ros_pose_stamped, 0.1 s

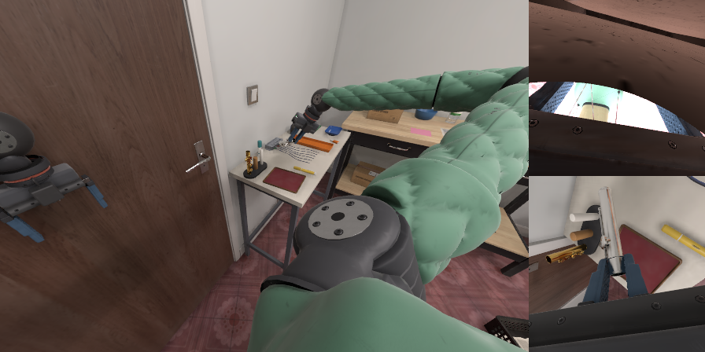R 421 -798 187, 44 16 -88, -63 -65 -43, 21. L 639 -53 221, 0 0 -100, 0 -100 0, 110. Camera 106 -78 554, 44 -66 -60, -83 -56 0
right_pose: {position: {x: 0.4213, y: -0.7980, z: 0.1874}, orientation: {x: -0.890, y: 0.386, z: -0.178, w: 0.166}}
right_gripper: {position: 0.0210}
left_pose: {position: {x: 0.6393, y: -0.0532, z: 0.2206}, orientation: {x: -1.000, y: 0.000, z: 0.001, w: 0.001}}
left_gripper: {position: 0.1100}

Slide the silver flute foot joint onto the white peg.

right_pose: {position: {x: 0.4538, y: -0.8077, z: 0.2135}, orientation: {x: -0.821, y: 0.520, z: -0.085, w: 0.222}}
right_gripper: {position: 0.0140}
left_pose: {position: {x: 0.6393, y: -0.0534, z: 0.2204}, orientation: {x: -1.000, y: 0.000, z: 0.001, w: 0.001}}
